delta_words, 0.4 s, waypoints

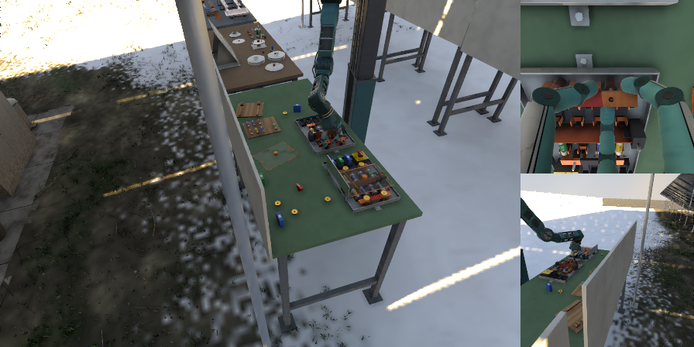R 262 977 1232, 0 100 0, -97 0 26, 32, tips 0 -22 153, 25 14 155, -20 11 153. Base. Camera 1890, -6 69 72, 100 9 0

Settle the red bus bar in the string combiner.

R down 3 tipaway 0 close 16t500500500i493496498m506497497
